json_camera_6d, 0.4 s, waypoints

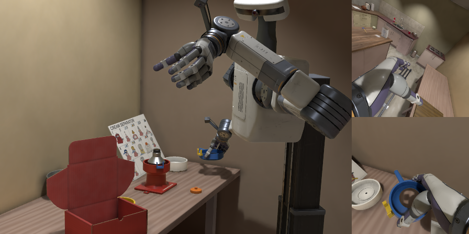R 173 179 2499, -46 79 40, 42 -20 88, 96, tips 16 -20 119, 22 112 121, 4 111 123, -12 108 121, -28 102 103. L -21 -104 1115, -85 48 -20, -33 -19 92, 96, tips 15 12 123, 21 -106 124, 4 -106 125, -13 -107 122, -28 -104 102. Base. Camera 723, 3 -98 -18
{"right": {"position": [0.173, 0.179, 2.499], "rotation": [-0.780, -0.575, 0.244, 0.422, -0.197, 0.885], "gripper": 0.096, "thumb": [0.016, -0.020, 0.119], "index": [0.022, 0.112, 0.121], "middle": [0.004, 0.111, 0.123], "ring": [-0.012, 0.108, 0.121], "little": [-0.028, 0.102, 0.103]}, "left": {"position": [-0.021, -0.104, 1.115], "rotation": [-0.405, -0.856, -0.322, -0.330, -0.192, 0.924], "gripper": 0.096, "thumb": [0.015, 0.012, 0.123], "index": [0.021, -0.106, 0.124], "middle": [0.004, -0.106, 0.125], "ring": [-0.013, -0.107, 0.122], "little": [-0.028, -0.104, 0.102]}, "base": [0.000, 0.000, 0.000]}

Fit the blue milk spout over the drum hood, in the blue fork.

{"right": {"position": [0.159, 0.155, 2.480], "rotation": [-0.848, -0.530, -0.023, 0.117, -0.229, 0.966], "gripper": 0.096, "thumb": [0.011, -0.007, 0.122], "index": [0.020, 0.089, 0.127], "middle": [0.006, 0.097, 0.126], "ring": [-0.011, 0.100, 0.123], "little": [-0.028, 0.102, 0.103]}, "left": {"position": [-0.022, -0.103, 1.115], "rotation": [-0.406, -0.855, -0.322, -0.330, -0.191, 0.924], "gripper": 0.096, "thumb": [0.015, 0.012, 0.123], "index": [0.021, -0.106, 0.124], "middle": [0.004, -0.106, 0.125], "ring": [-0.013, -0.107, 0.122], "little": [-0.028, -0.104, 0.102]}, "base": [0.000, 0.000, 0.001]}
